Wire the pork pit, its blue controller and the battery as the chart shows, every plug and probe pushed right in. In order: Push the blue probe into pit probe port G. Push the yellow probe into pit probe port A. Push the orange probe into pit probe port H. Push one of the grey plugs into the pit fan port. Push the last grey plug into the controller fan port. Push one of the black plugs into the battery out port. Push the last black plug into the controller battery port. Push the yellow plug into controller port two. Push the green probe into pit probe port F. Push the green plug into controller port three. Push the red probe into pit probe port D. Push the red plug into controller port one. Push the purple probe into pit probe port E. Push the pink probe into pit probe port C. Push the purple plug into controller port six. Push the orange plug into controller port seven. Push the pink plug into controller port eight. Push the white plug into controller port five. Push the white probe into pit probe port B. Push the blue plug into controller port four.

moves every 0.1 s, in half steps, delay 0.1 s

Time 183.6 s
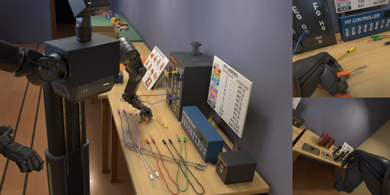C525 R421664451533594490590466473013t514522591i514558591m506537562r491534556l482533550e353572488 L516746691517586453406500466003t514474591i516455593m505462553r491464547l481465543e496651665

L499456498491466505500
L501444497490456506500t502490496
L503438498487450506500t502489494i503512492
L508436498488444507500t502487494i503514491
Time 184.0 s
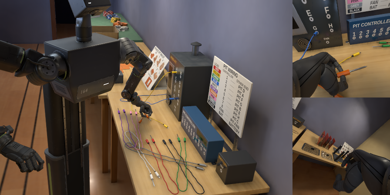C525 R421664451533594490590466473013t514522591i514558591m506537562r491534556l482533550e353572488 L517738691526585453416495446003t514474591i516455593m505462553r491464547l481465543e505639668

L512436500488442507500t502485493i503515490
L515438502488438507500t503484492i504516489
L520442506488438507500t503482490i504517487
L527448514488436507500
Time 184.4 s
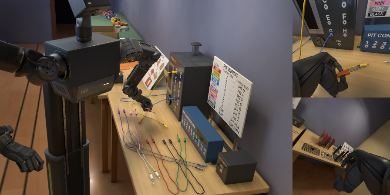C525 R421664451533594490590466473013t514522591i514558591m506537562r491534556l482533550e353572488 L519728692538583459440488421003t514474591i516455592m505462553r491464547l481465543e516628668

L533456520487436506500
L538466528485436507500
L544478534483438506500
L553490541481438507500
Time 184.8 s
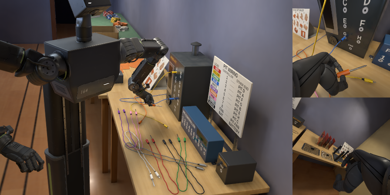C525 R422664451533594490590466473013t514522591i514558591m506537562r491534556l482533550e353572488 L525722697548582468473479406003t514474591i516455592m505462553r491464547l481465543e525619665

L562502540481438507500
L571514536481440507500
L574524530481444507500
L566526521484454505500
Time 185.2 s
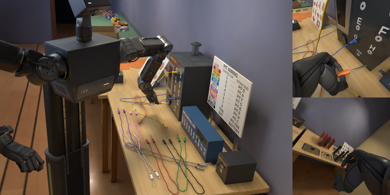C525 R422664451533594490590466473013t514522591i514558591m506537562r491534556l482533550e353572488 L536723703555580476506468406003t514474591i516455592m505462553r491464547l481465543e529616663

L550522514489466505500
L530512507493480504500
hold
Lt502487494i503514491r500500499
